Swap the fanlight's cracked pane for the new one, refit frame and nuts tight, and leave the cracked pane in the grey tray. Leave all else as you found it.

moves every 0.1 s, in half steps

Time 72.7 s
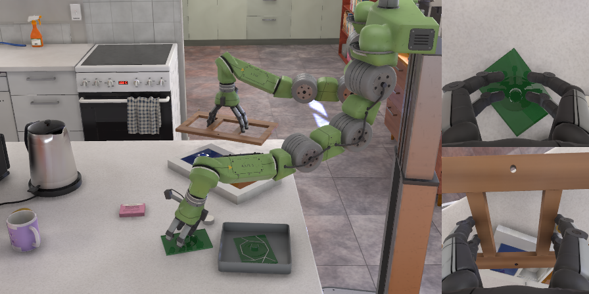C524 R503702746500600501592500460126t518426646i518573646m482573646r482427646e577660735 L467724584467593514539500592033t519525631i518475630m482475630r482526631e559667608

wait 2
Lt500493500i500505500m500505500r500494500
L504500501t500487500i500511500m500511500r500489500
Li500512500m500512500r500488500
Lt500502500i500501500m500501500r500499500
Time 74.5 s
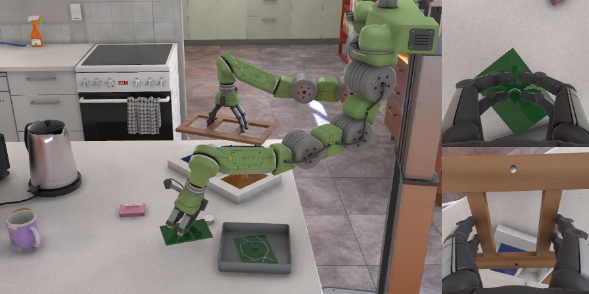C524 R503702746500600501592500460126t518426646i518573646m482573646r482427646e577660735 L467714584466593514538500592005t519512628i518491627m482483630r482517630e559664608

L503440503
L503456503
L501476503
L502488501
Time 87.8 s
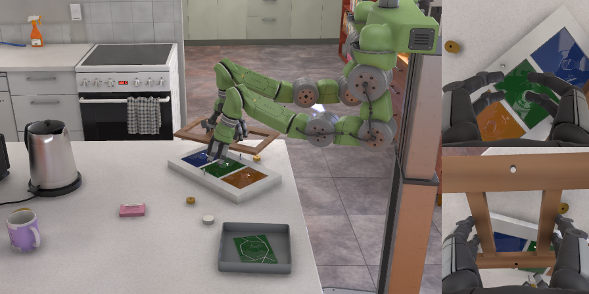C524 R502703729500600500586500449126t519426646i518573646m482573646r482427646e576662729 L489708678464593499497500600033t519525631i518475631m482475631r482525630e580664646

R496508406497518501500 L458492398498510499500
R495508408500518500500 L456496392498510499500
R494506410500520500500 L457496395500510500500
R494506410497520501500 L457496395500510500500
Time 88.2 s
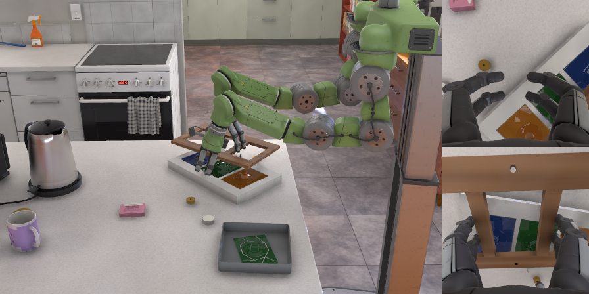C524 R501705712500600500579500439126t519426646i518573646m482573646r482427646e574665721 L481707660465594500504501600033t519525631i518475631m482475631r482525630e576664639

R496508410497518501500 L460494400498508499500
R496506417498516499500 L468496420497506501500
R496504429498514499500 L480496447497506501500
R499500451499510502500 L492498474
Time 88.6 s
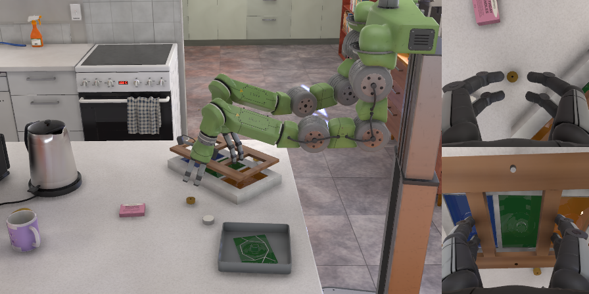C524 R499708693500600500570500429126t519426646i518573646m482573646r482427646e571665713 L473707640465594502510501599033t519525631i518475631m482475631r482525630e571663634

R502500469499506502500 L500496494
R504498487 L504498501
hold
hold
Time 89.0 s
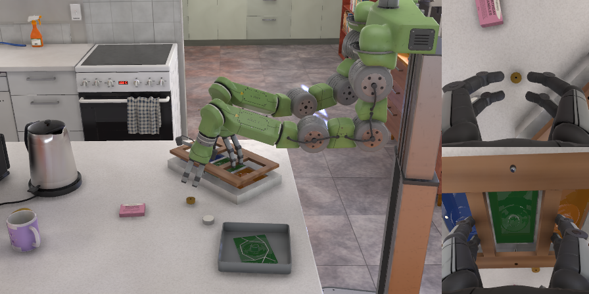C524 R499708688500600500568500427126t519426646i518573646m482573646r482427646e571666711 L472706639465594502511502599033t519525631i518475631m482475631r482525630e570663634

R501496503
L504498501502496501500
R501498503497500501500 L510498501506484500500
R503502503 L518500502513468500500
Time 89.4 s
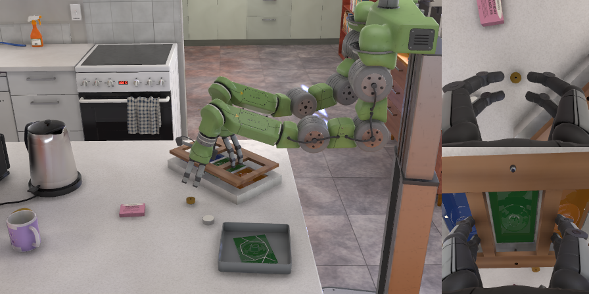C524 R499708688500600499568500427126t519426646i518573646m482573646r482427646e571666711 L473706639465594502506500600033t519525631i518475631m482475631r482525630e571663634

R505506504 L529502501522444499500e520504498
R503508503499502502500 L536502499528426499500e526504498
R503512503t499519505i500463506m500464506 L532500498526432498500e523502499
R504516501 L523500499518450497500e515498499
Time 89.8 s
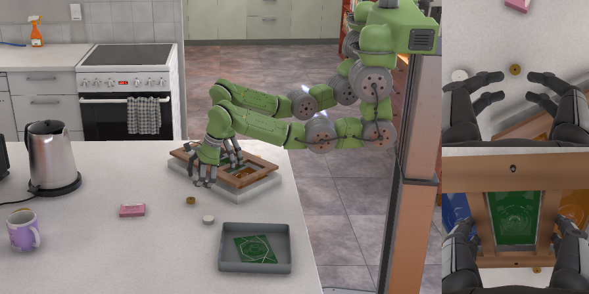C524 R499710689499600498567500426126t519426646i518573646m482573646r482427646e571668711 L479707639465594502463484592033t519525631i518475631m482475631r482525630e577664633

R504520501 L512500502509474499500e504498499
R502522501e500506500 Le500502500
R501518503
R502510501
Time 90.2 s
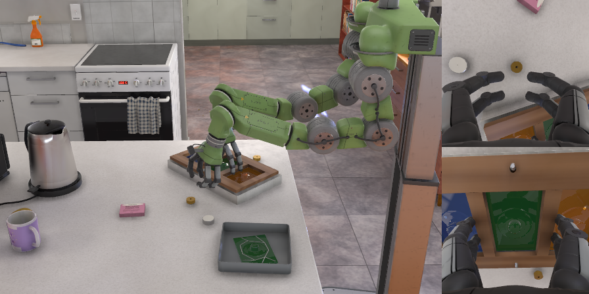C524 R499715689499600499567500426126t518426646i518573646m482573646r482427646e572669712 L480707639465594502453480586033t519525631i518475631m482475631r482525630e578664633

R504504501
hold
hold
hold
Lt500502502i500498502m500498502r500502502
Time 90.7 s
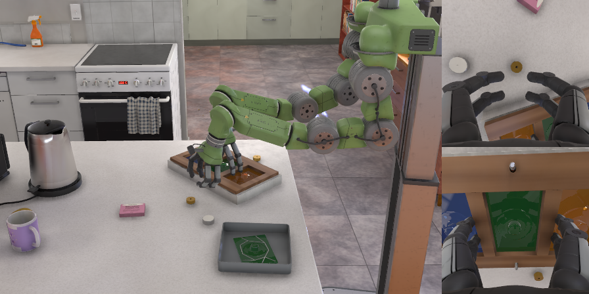C524 R499716689499600499567500426126t518426646i518573646m482573646r482427646e572670712 L480707639465594502453481586033t519525631i518475631m482475631r482525630e577664633

Lt500512510i500488510m500488510r500512510
Lt500529517i500470517m500470517r500530517
Lt500539514i500462514m500463514r500537514
Lt499533506i500467507m500468506r500532507
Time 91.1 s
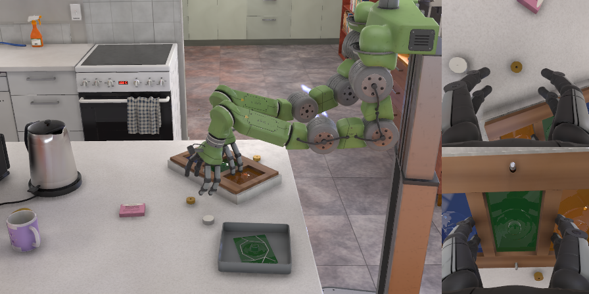C524 R499716689499600499567500426126t518426646i518573646m482573646r482427646e572670712 L480707639465594502453481586100t519558648i518443648m482442648r482558647e577664633

Lt499522500i500477500m500478500r500522500
hold
Lt500505499m500494499
hold
R502500501t500509503i500482505m500482505r500522506 Lt500492500i500506500m500506500r500494500
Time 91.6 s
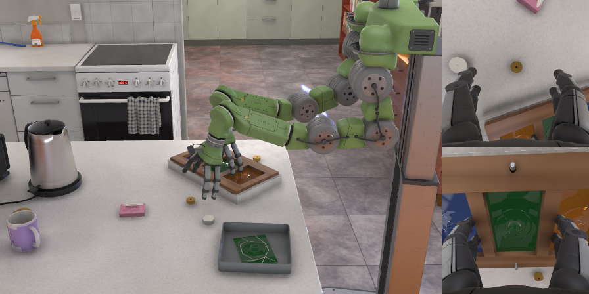C524 R499716689499600499567500426126t518426646i518573646m482573646r482427646e572670712 L480707639465594502453481586126t518574647i518426647m482426647r482574646e577664633

Rt500501500i500500501m500500501r500500501 Lt500487500i500512500m500511500r500488500
R504502501t500499500i500501500m500501500r500499500 L502498501500498500500i500511500m500511500r500488500
R504500501t500499500i500501500m500501500r500499500 Lt500492499i500510499m500510499r500489499
R504494501t500498500i500501500m500501500r500499500 Lt500495500i500511500m500511500r500489500
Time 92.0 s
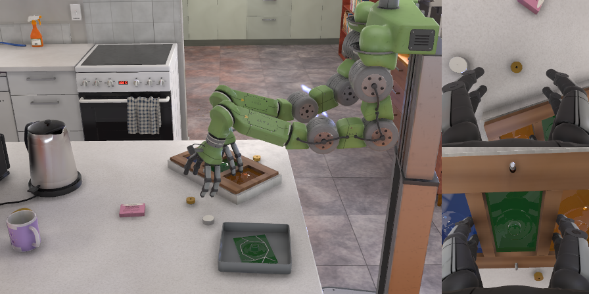C524 R499716689499600498567500426126t518424645i518575646m482575646r482424645e572670712 L480707639465594502452481586103t518559647i518440647m482440647r482559646e577664633

R502484501t500498499i500502499m500502499r500499499 Lt500496500i500511500m500511500r500488500
R502472501t500493496i500507496m500507496r500493496 Lt500495500i500512500m500512500r500487500
R504458501 Lt500494500i500511500m500511500r500488500
R504456501 Lt500492500i500511500m500511500r500488500
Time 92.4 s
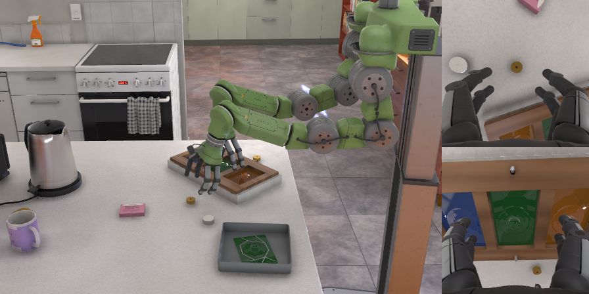C524 R499710688498600498567500426126t518417642i518581643m482581643r482418642e572668711 L480707639465594502452481586083t518553647i518454647m482454647r482544646e577664633

R501462503t500499499r500498498 L504498501t500492500i500512500m500512500r500488500
R501476503i500501499m500501499 Lt500491500i500512500m500512500r500488500
Lt500491500i500512500m500512500r500488500
Lt500491500i500511500m500511500r500495500
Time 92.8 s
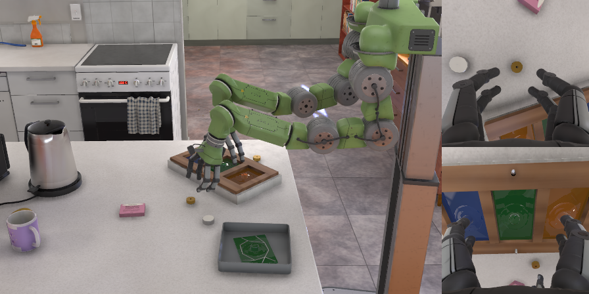C524 R499706689499600498567500426126t518417641i518582642m482583641r482417641e571665711 L480707639465594502452481586059t518542647i518467647m482467647r482531647e577664633

Lt500490500i500505500m500505500r500495500
Lt500488500i500504500m500504500r500497500
Lt500499499i500503499m500503499
Lt500494498i500512497m500512497r500488497
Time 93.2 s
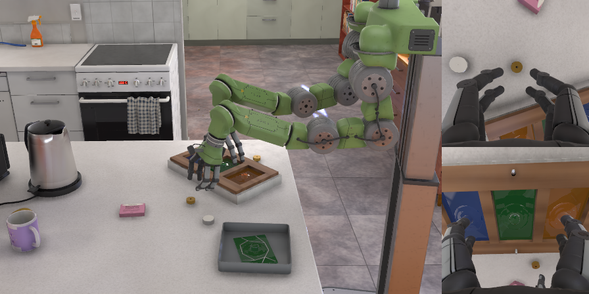C524 R499706689499600498567500426126t518417641i518583641m482583641r482417641e571665711 L480707639465594502452481586044t518533647i518473647m482473646r482527647e577664633

R503500503 Lt500497500i500501500m500501500r500499500
hold
R503498503 Lt500497501
hold
